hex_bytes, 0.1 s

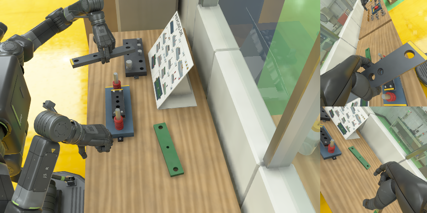R -182 842 584, -1 100 -1, 85 1 53, 49, tips 15 3 124, 15 90 125, 6 43 74, -10 40 66, -22 39 60. L -228 888 1085, 0 100 -1, -44 1 90, 36, tips 14 -19 124, 24 -73 124, 7 -67 122, -10 -43 56, -22 -42 51. Base. Camera 1163, 1 74 67, 100 -1 0

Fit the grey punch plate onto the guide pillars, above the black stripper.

8008008008008008007E58008008008008008008008008008008008008008008007E77BC84C80580F97CC82800800800800800800800800800800800800800800800800800800
